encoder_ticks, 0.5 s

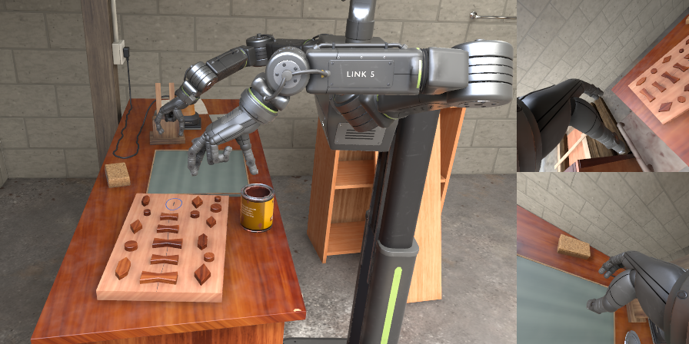R joints 78 55 -89 113 44 -75 79, 543 -226 142, 0 1 -100, 97 -25 0, 50, tips 13 8 105, 20 70 105, 6 71 106, -9 34 55, -18 33 50. L joints 47 127 -40 124 112 -50 9, 354 444 345, 0 0 -100, -100 0 0, 81, tips 13 11 103, 20 -89 104, 5 -90 105, -8 -34 56, -18 -33 50. Torso joints 864. Base. Camera 325 1215 720, -3 -90 -44, -100 2 4
2931,2672,1040,3330,2544,1194,2949,50,13,8,105,20,70,105,6,71,106,-9,34,55,-18,33,50,2578,3494,1591,3453,3323,1481,2147,81,13,11,103,20,-89,104,5,-90,105,-8,-34,56,-18,-33,50,864,0,0,2048

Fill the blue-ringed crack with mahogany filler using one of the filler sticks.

2931,2672,1040,3329,2544,1194,2949,50,13,8,105,20,70,105,6,71,106,-9,34,55,-18,33,49,2578,3494,1591,3453,3323,1481,2147,81,13,10,103,19,-89,104,6,-90,105,-8,-34,55,-18,-32,50,864,5,-18,2033
